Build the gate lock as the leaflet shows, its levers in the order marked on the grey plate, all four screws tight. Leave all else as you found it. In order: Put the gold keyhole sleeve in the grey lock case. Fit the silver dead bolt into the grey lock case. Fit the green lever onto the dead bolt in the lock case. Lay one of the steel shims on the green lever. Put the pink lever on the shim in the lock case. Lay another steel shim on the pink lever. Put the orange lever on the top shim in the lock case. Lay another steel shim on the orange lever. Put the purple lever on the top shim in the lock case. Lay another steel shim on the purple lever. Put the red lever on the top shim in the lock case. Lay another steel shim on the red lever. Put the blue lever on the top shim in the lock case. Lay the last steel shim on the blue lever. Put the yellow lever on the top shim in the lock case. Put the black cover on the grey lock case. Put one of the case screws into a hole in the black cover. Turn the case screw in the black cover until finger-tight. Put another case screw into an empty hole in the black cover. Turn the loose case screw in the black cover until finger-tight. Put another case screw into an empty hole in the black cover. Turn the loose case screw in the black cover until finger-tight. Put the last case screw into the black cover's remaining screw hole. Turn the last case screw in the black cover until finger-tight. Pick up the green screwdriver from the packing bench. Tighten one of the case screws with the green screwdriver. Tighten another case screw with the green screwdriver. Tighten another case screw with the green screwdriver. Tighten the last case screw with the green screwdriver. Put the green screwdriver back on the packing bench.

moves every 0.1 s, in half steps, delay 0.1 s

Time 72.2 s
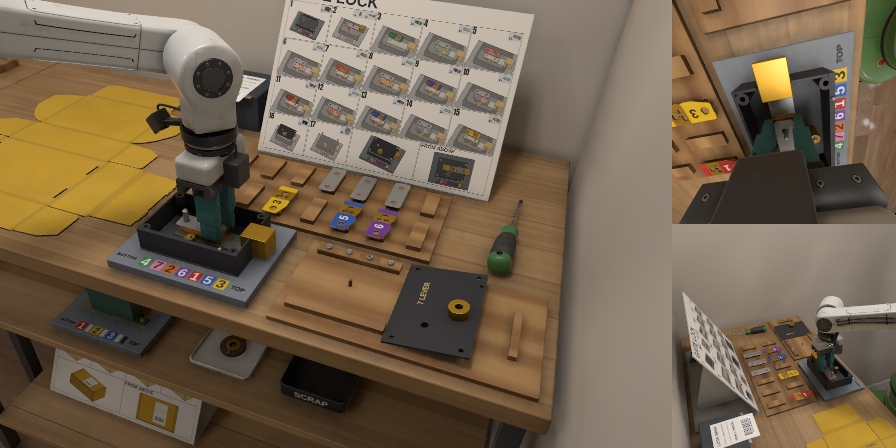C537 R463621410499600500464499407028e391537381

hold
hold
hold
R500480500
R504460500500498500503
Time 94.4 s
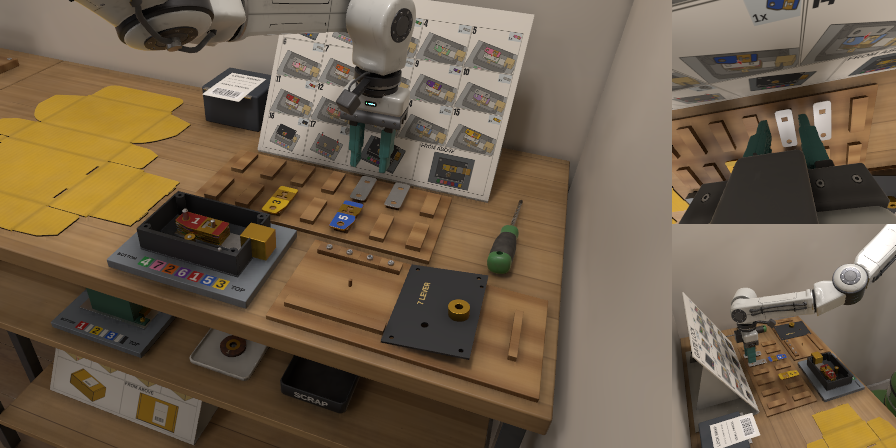C537 R518620453500600499594500465038e456541403

hold
hold
hold
hold
R500508500
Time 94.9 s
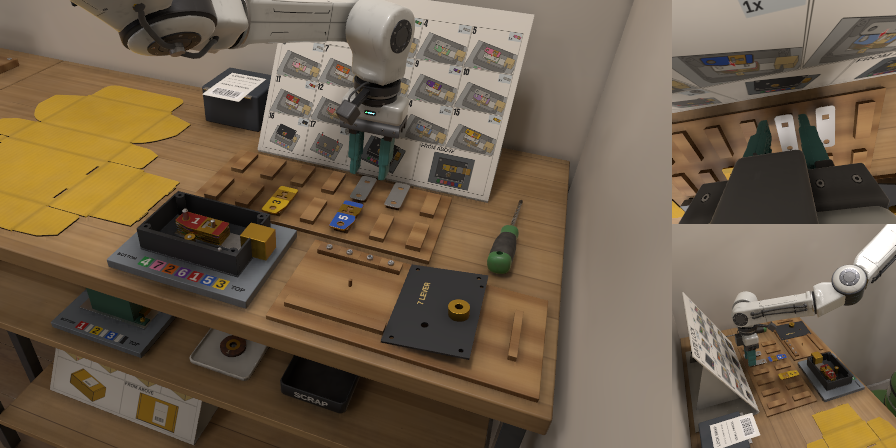C537 R518623453500600500594500465038e456542402

R500516500
R500518500
R500516500499500498462
hold
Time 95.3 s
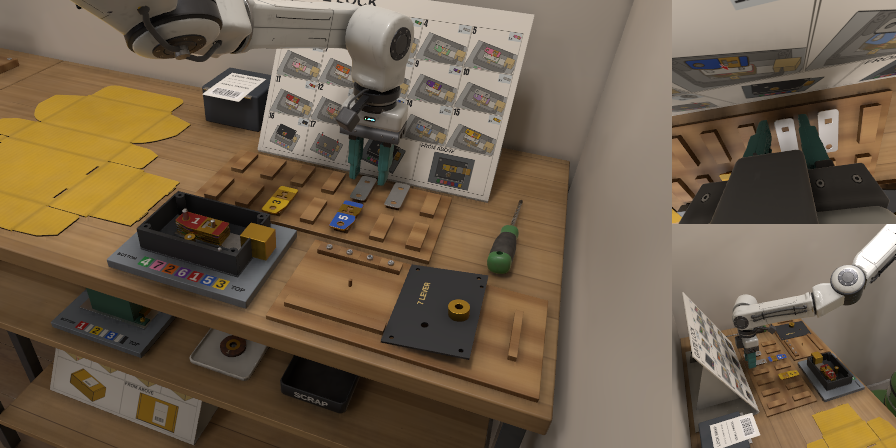C537 R518626453500600500594500465038e458543402

hold
hold
hold
hold
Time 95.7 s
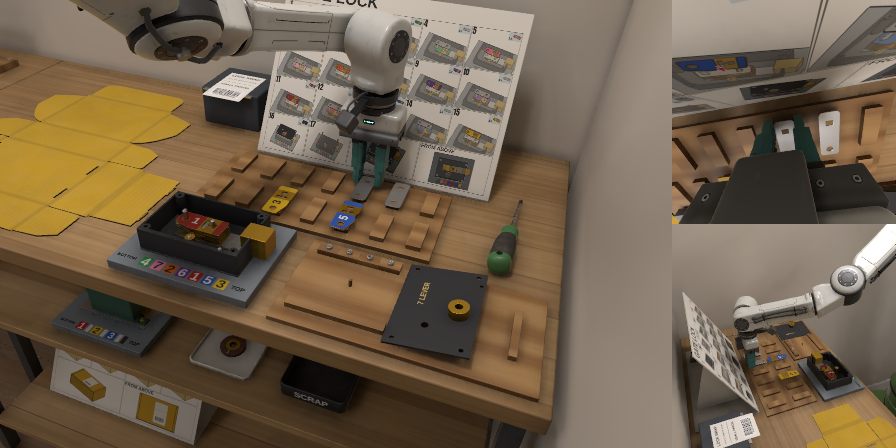C537 R518626453500600500594500465026e458543402

R497496499
R497476499
R496452498500502500500
R486426490500512500500
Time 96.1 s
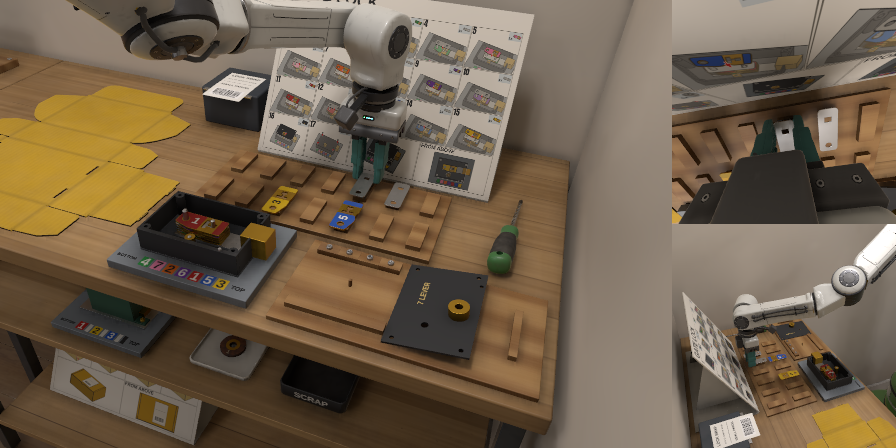C537 R518623453500600500594500465025e457543402

R468420475500526500500e428488509
R437444452500550500500e399500496
R410478431498572501500
R398498419498584501500
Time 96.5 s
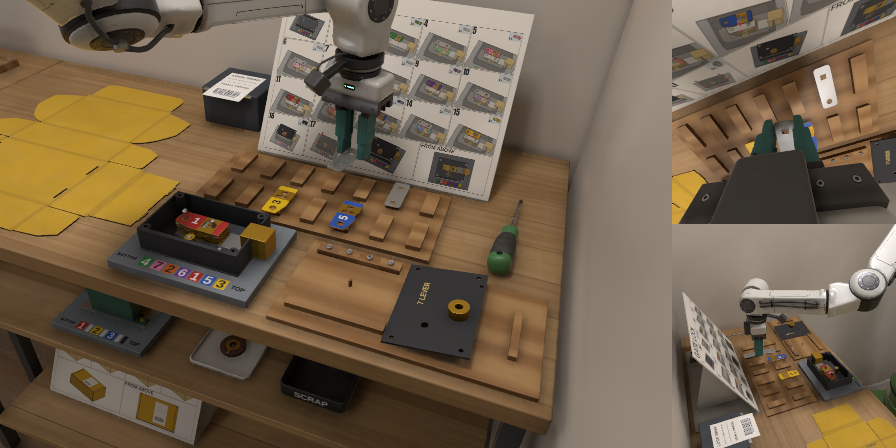C537 R509610446500600501581500441025e442541403

R397500418498586501500
R397500418498586501500e381496456
R397500418498586501500e383482455
R396500419498586501500e386472453
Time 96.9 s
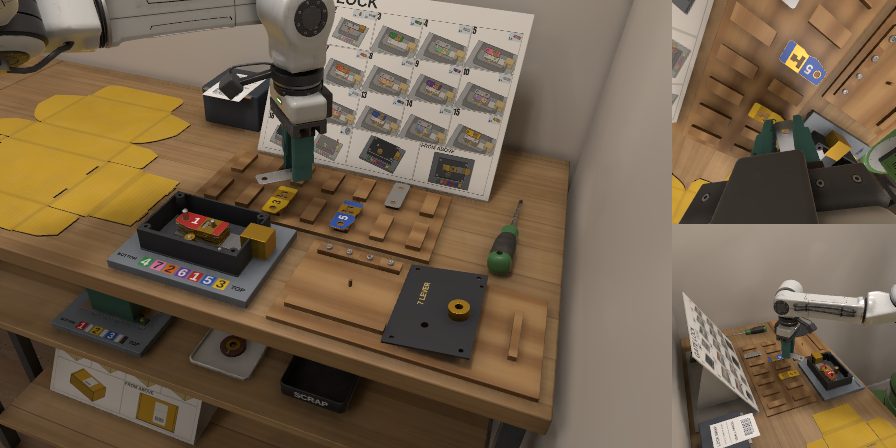C537 R484610427500600501524501403025e410543391

R398502419498584501500
R409504429498574501500
R425508440498560501500
R454518463498538501500
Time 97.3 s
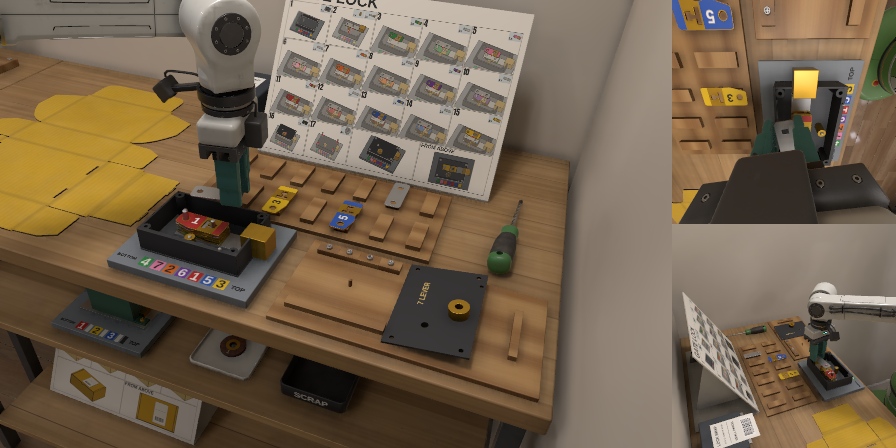C537 R466611412500600501472501404025e390536381

R479526485498518501500
R495520496
hold
hold
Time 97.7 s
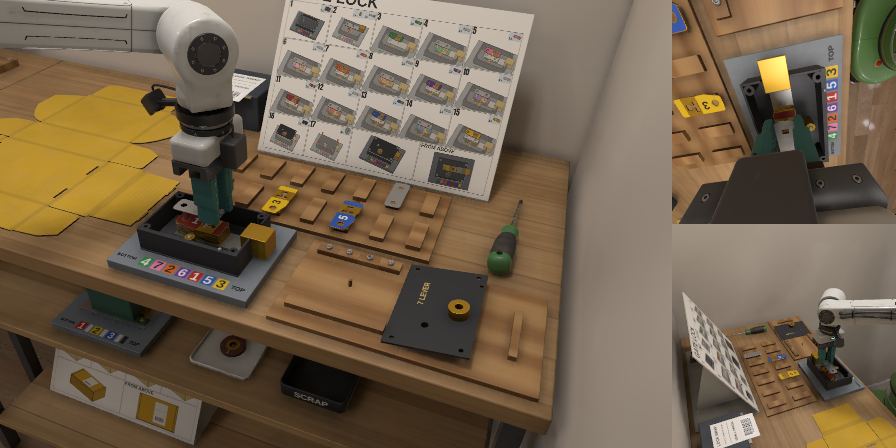C537 R463615410500600500464500407025e389536379

hold
R500504500
R502508499499500503500
R502514499
R502518499
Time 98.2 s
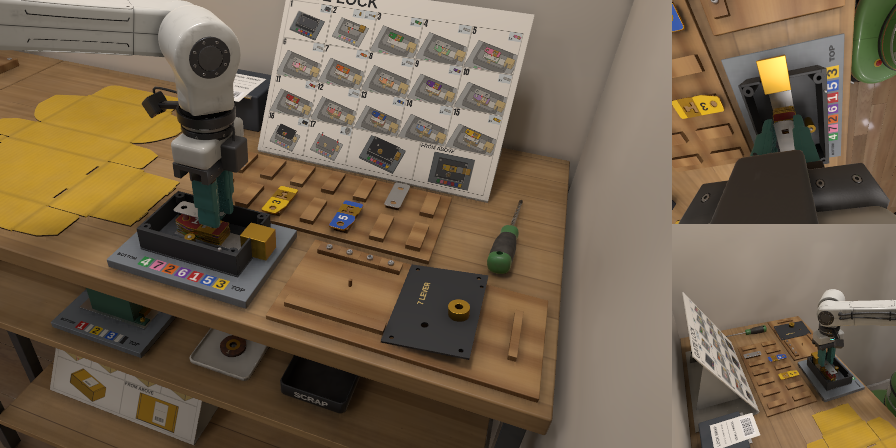C537 R463617410498600499464499407025e390537380

R500518500
R500514500500500500515
R500508500
hold
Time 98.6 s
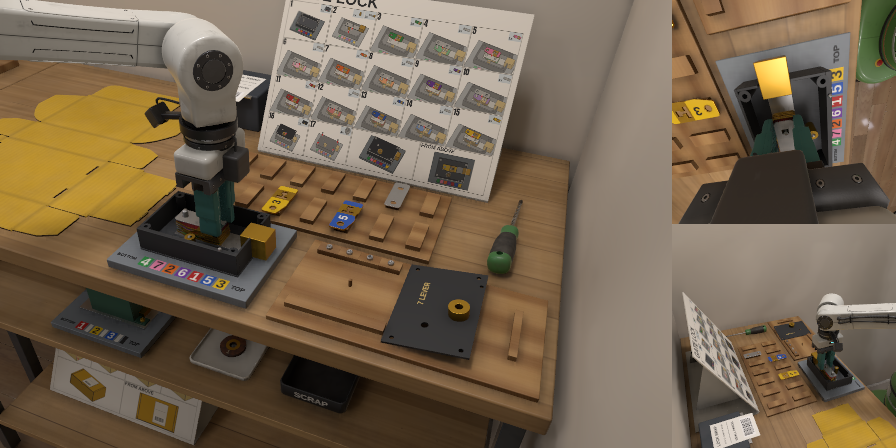C537 R463620410498600499464499407025e390538379

hold
hold
hold
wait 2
R503476501500498500500
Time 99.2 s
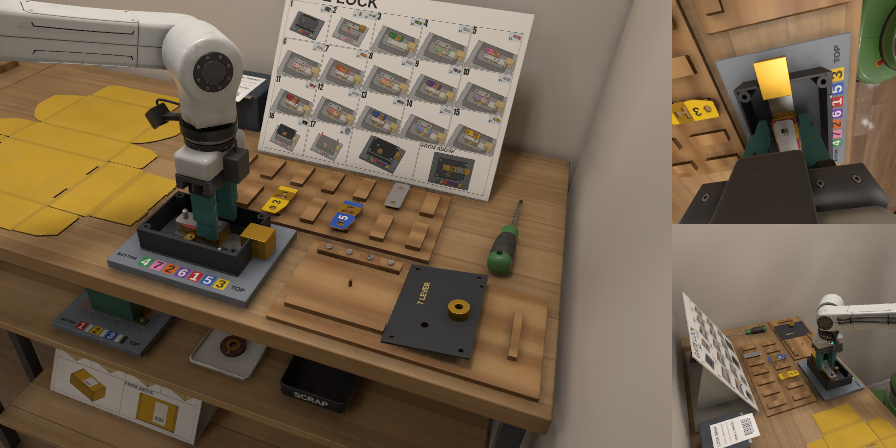C537 R463620410498600499464499407040e391538379

R509454504500492500503
R534452517500468500500
R563464529500440500500
R581482539500422500500
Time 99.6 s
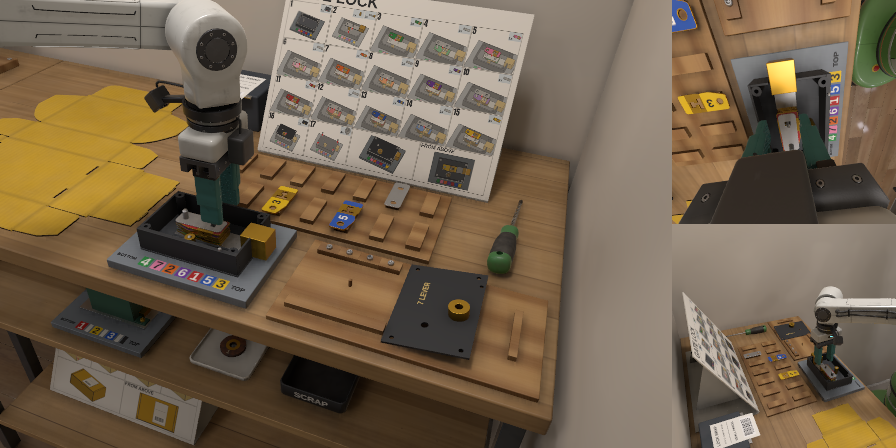C537 R468612412499600499480499402040e395540383

R587494542502416499500
R590500543502416499500e589538530
R590500543502414499500e592530530
R589500546503414501500
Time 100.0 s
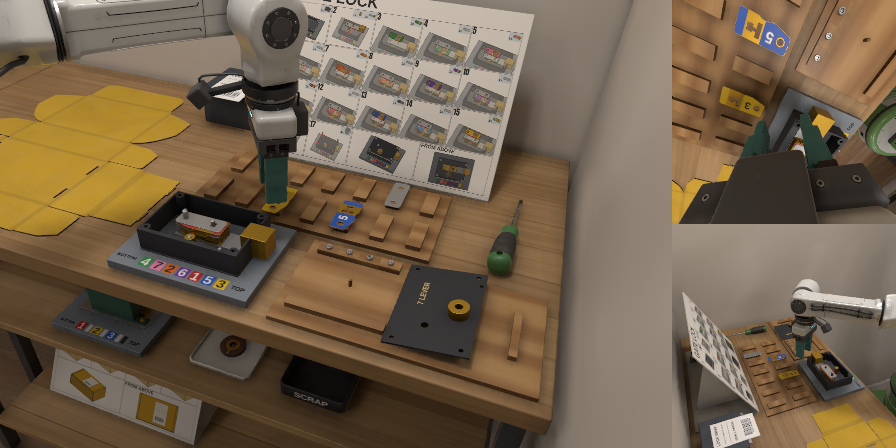C537 R484610420500600499532499405043e409546388

R588500544503414501500
R586502541502418499500
R578508539502426499500
R555532527502448499500
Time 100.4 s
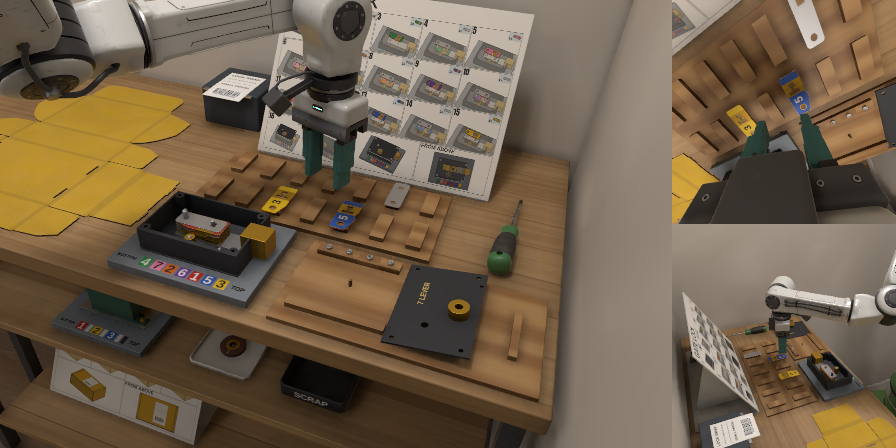C537 R505611430500600499585500447043e433551394

R529554517502472499500e537510499
R510556508502488499500
R502542503
R500522500
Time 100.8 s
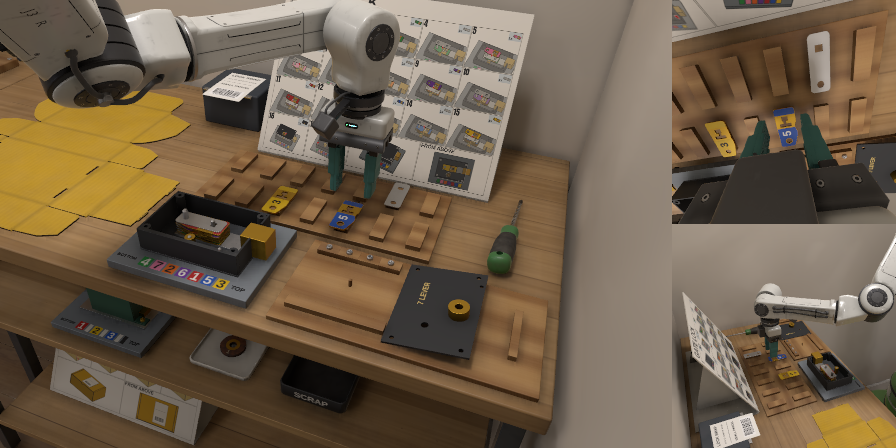C537 R511620433500600499594500465043e439553393

hold
hold
hold
hold
R500506500
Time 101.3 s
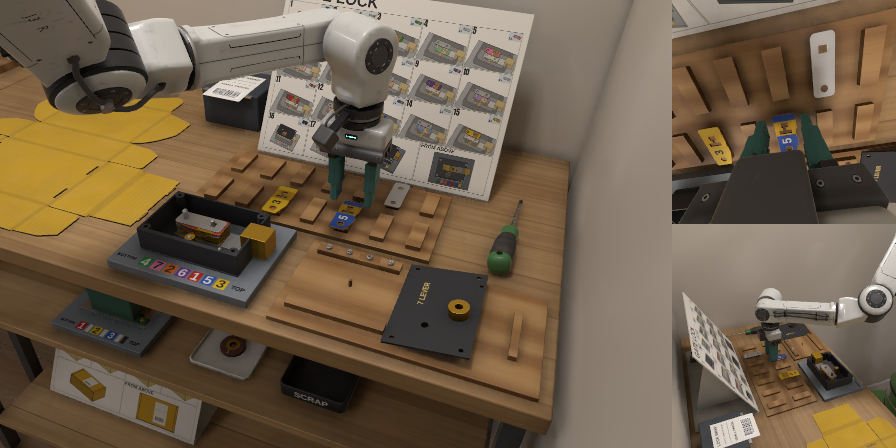C537 R511622433500600500594500465043e439554392

R500516500
R500520500
R500516500503500501460
R502508499503500501460
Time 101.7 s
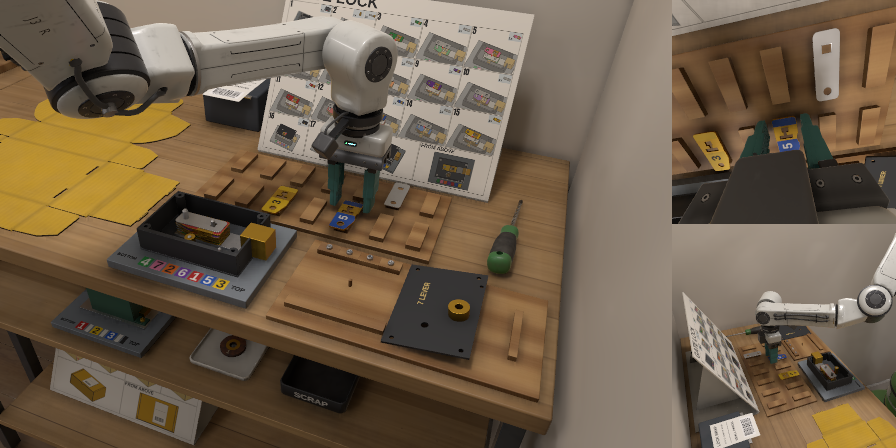C537 R511626433500600500594500465043e440555392

R501502497500500500460
R500500500500500500461
hold
hold
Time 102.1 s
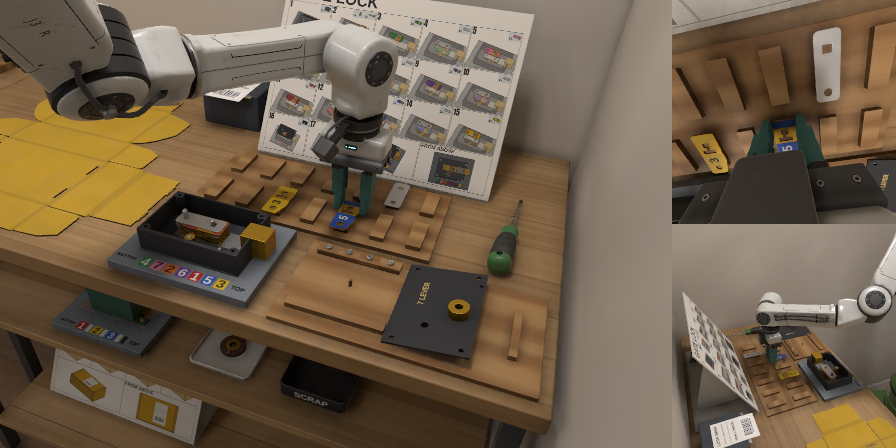C537 R511626433500600501594500465031e440555391

R500496500
R500476500
R497452499500502500500
R487428494500512500500
R472418485498526501500e455476514
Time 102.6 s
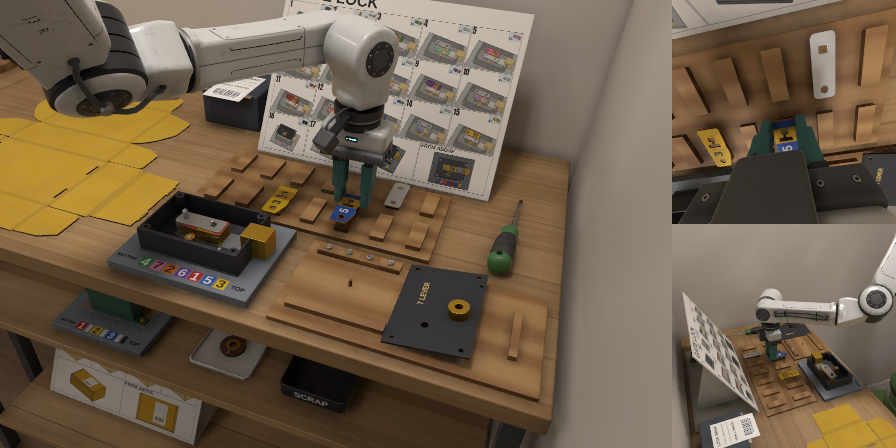C537 R510620433500600501593500463031e437553393

R445442473498550501500e431478503
R423478463498572501500e413486485
R412498456498584501500e404488474
R411502454498586501500e403482473
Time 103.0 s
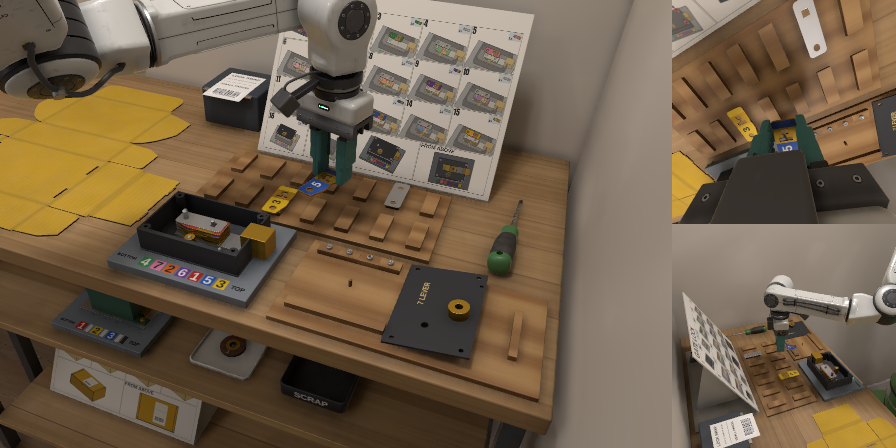C537 R498610427500600501571501430031e420550391

R409500455498586501500e403472473
R409500455498586501500e405464472
R411502454498586501500e409458471
R413502455498582501500
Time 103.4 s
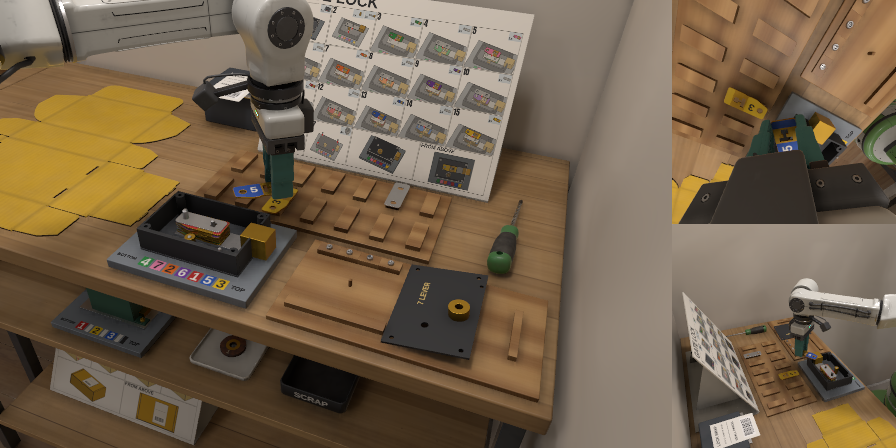C537 R479610418500600501516501401031e400543385

R422502461498572501500
R436508469500560500500
R461518479500538500500
R483526492498516501500
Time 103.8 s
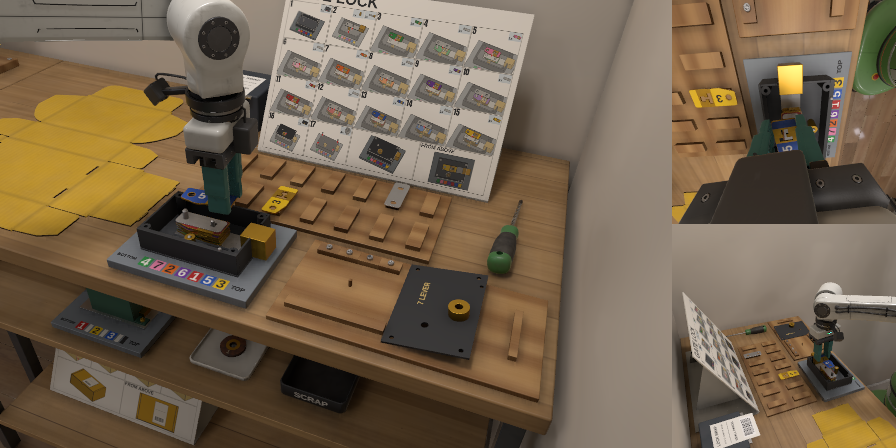C537 R464612410500600501468501405031e388536379

R496520498498504501500
hold
hold
hold
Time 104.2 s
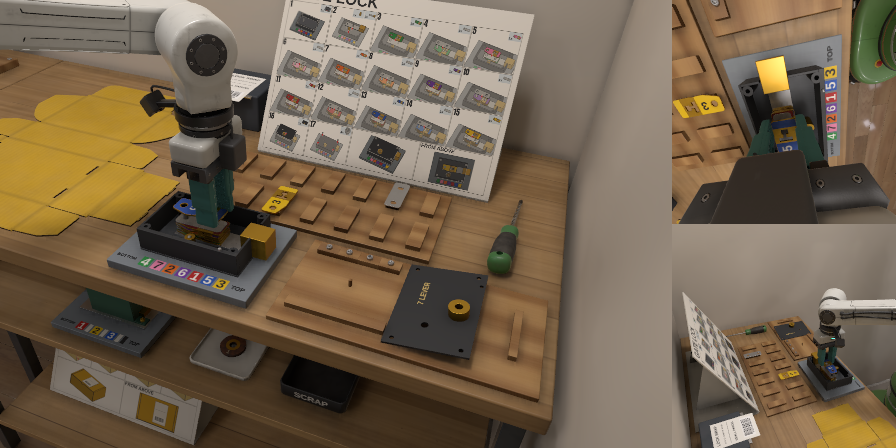C537 R463615409500600500464500407031e388537379

R500508500501500502500
R501516502
R501522502
R500520500500500500511
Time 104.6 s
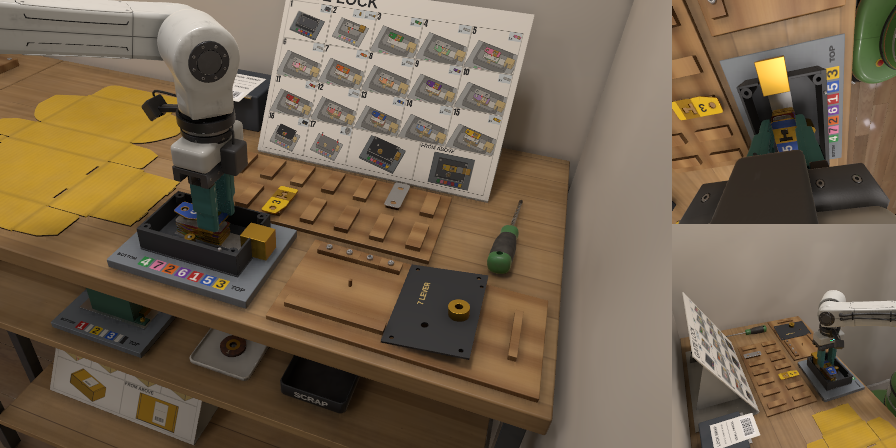C537 R463618410499600500464500407031e389538379

R500512500
hold
hold
hold
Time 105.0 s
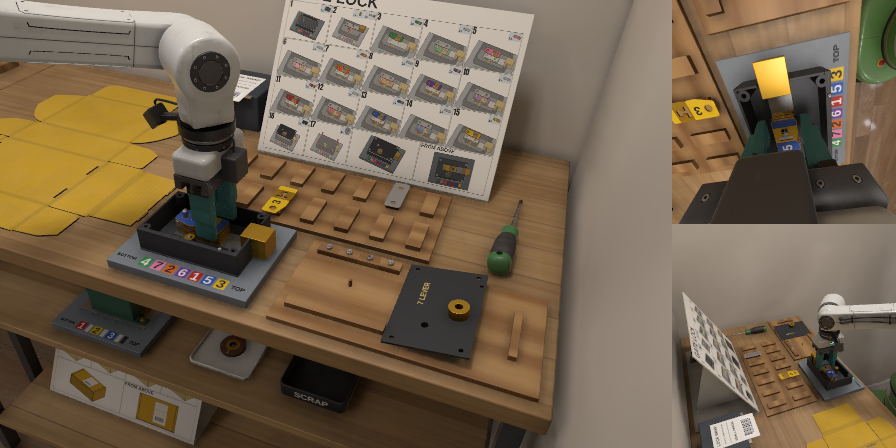C537 R463619410499600500464500407042e390539378

hold
R503478501500498500500
R510458505500492500496
R540454522500472500500
R575464541500452500500
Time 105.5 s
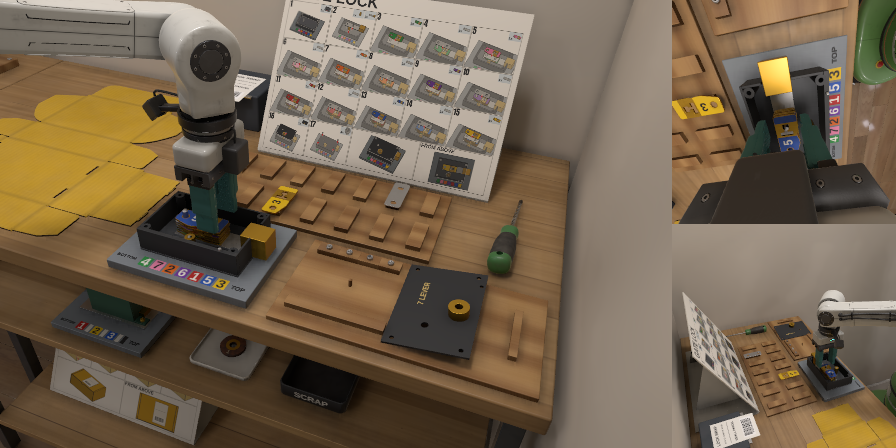C537 R465614411499600500469500405042e392538381

R599480554500438500500
R607492559502430499500
R609500562502428499500e609528548
R609500562502428499500e614516547
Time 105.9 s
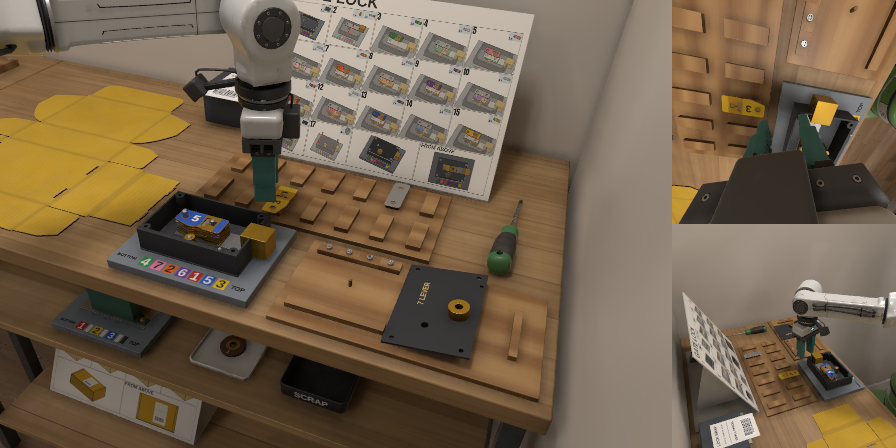C537 R485610422500600500515500401038e412545391

R609500562502428499500
R609500562502428499500
R609500562502428499500
R609500562503428501500
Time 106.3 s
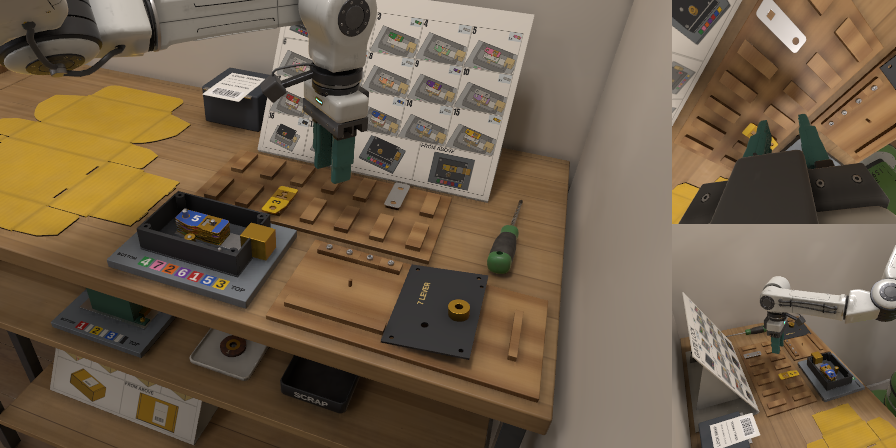C537 R508610435500600499562500422038e438546399

R606504561503430501500e627470527
R597512558502436499500e622464519
R567532541503458498500
R534552521503478498500
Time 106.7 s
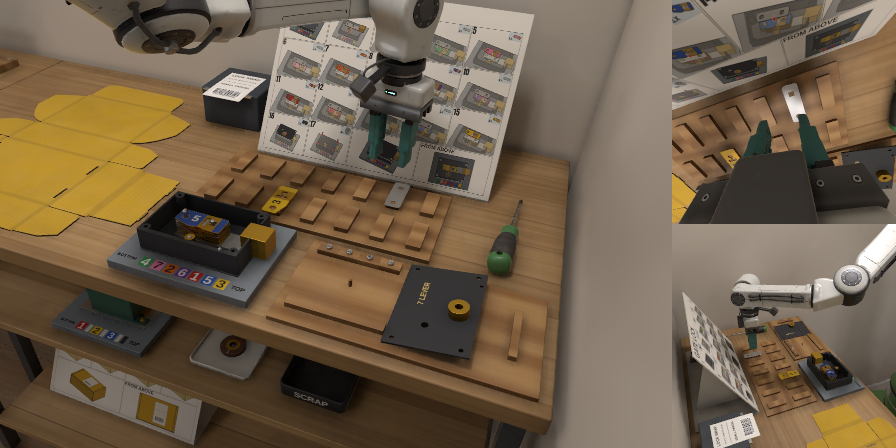C537 R529612447500600499591500459038e463540403

R511554510
R500540504
R499520503
hold
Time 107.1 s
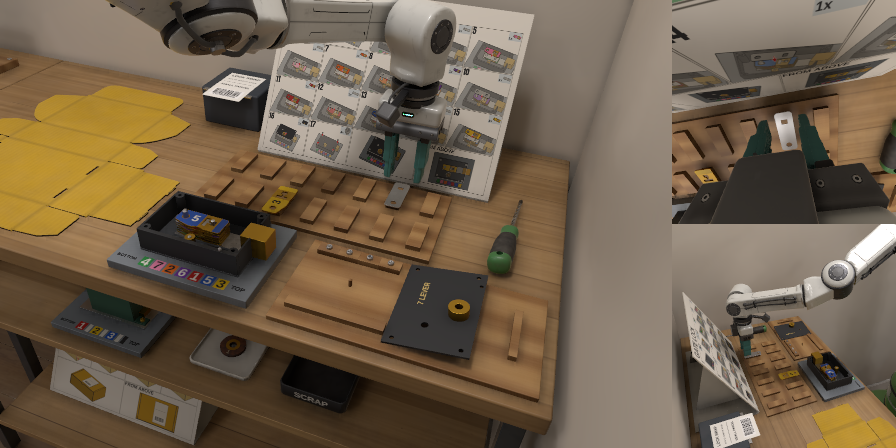C537 R532622448500600500594500465038e467541401

hold
hold
hold
R500508500
R499516498
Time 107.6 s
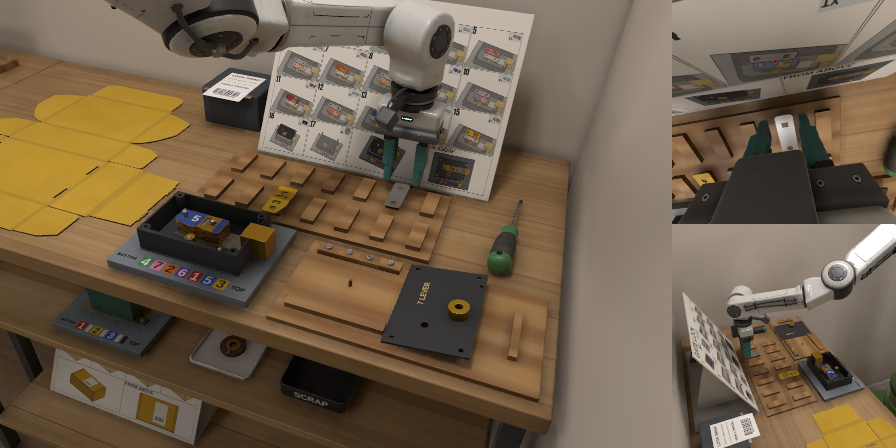C537 R532622449500600500593500465038e467541401

R499518498
R500516500500500500462
R500510500
hold
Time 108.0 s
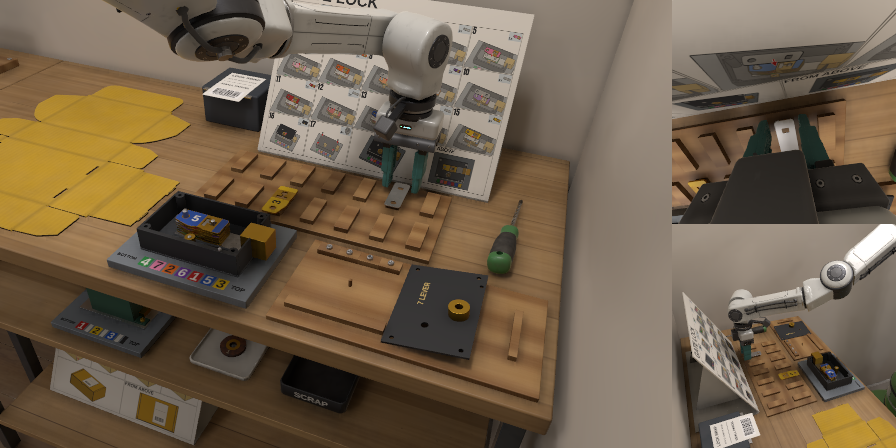C537 R532626449500600500594500465038e469542400

hold
hold
hold
hold
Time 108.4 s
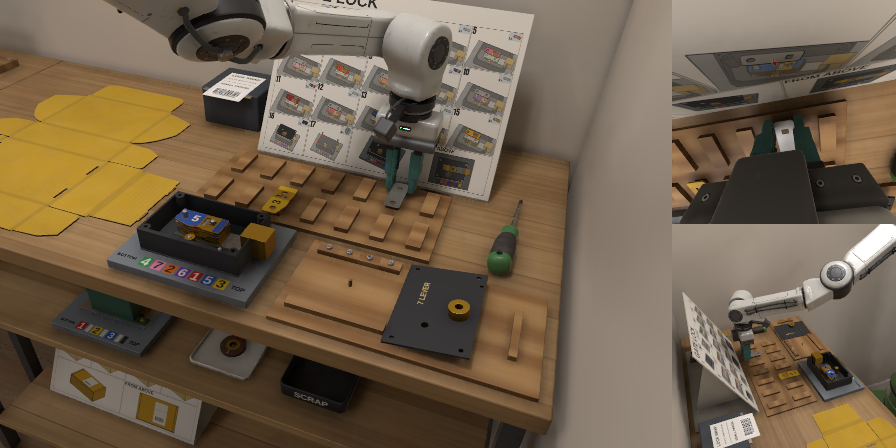C537 R532626449500600500594500465025e469542400

hold
R499496498
R499478498
R499456498
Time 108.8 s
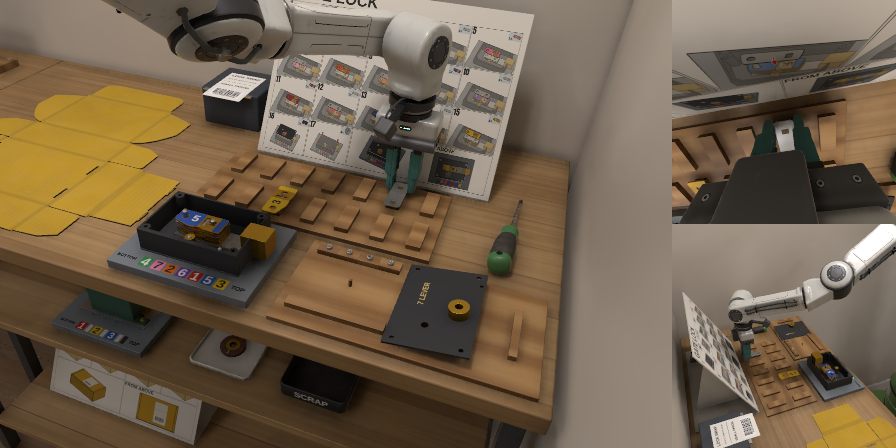C537 R532626448500600500594500465025e469542400

R489430493500508500500
R472418485498518501500e435492517
R440440467498540501500e405506507
R409474448498560501500e382522491
